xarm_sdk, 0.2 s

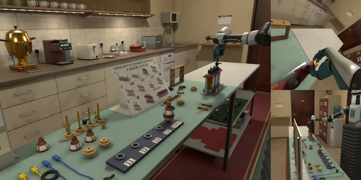R 392 -774 214, -1 0 -100, 23 -97 0, 34, tips 15 23 125, 24 72 126, 6 71 125, -10 40 66, -21 39 60. Base. Camera 348 835 459, 39 -87 -29, -92 -40 -3
arm.set_servo_cartesian([391.9, -774.0, 214.4, -179.8, 0.4, 13.6])
arm.set_gripper_position(299)
arm.move_thumb(14.8, 22.7, 124.7)
arm.move_index(23.9, 71.6, 126.0)
arm.move_middle(6.2, 71.4, 125.3)
arm.move_ring(-9.6, 40.3, 65.9)
arm.move_little(-21.4, 38.9, 59.6)
base.move(0.0, 0.0, 0.0)

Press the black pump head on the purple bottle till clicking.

arm.set_servo_cartesian([394.1, -778.2, 214.9, -179.8, 0.0, 22.1])
arm.set_gripper_position(300)
arm.move_thumb(14.7, 22.8, 124.7)
arm.move_index(23.9, 71.5, 125.9)
arm.move_middle(6.1, 72.1, 125.5)
arm.move_ring(-9.6, 40.3, 66.0)
arm.move_little(-21.6, 39.4, 59.4)
